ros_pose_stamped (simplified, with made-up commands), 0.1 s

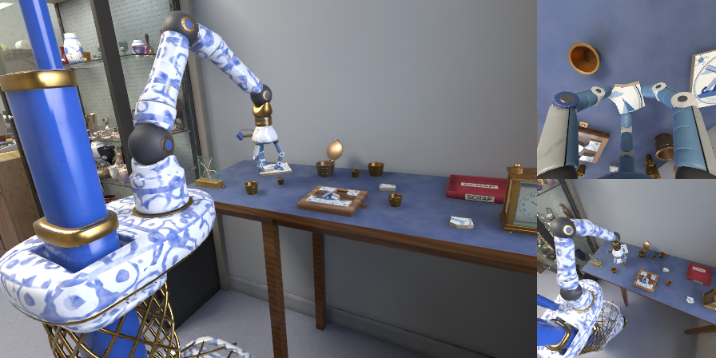R 479 -75 79, 0 0 -100, 99 -12 0, 48, tips 0 -32 146, 28 16 146, -27 16 146. Base. Camera -475 -696 399, 80 52 -31, 52 -85 -8
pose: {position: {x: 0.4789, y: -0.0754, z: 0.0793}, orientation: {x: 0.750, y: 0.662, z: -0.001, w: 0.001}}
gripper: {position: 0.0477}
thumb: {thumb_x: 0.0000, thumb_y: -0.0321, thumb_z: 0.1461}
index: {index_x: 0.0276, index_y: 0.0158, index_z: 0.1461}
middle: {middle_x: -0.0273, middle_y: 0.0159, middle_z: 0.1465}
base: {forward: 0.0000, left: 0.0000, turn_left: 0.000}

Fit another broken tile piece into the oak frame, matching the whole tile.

pose: {position: {x: 0.4692, y: -0.1242, z: 0.0801}, orientation: {x: 0.853, y: 0.522, z: -0.003, w: 0.003}}
gripper: {position: 0.0327}
thumb: {thumb_x: 0.0000, thumb_y: -0.0295, thumb_z: 0.1455}
index: {index_x: 0.0242, index_y: 0.0138, index_z: 0.1453}
middle: {middle_x: -0.0238, middle_y: 0.0138, middle_z: 0.1456}
base: {forward: -0.0001, left: -0.0001, turn_left: 0.000}
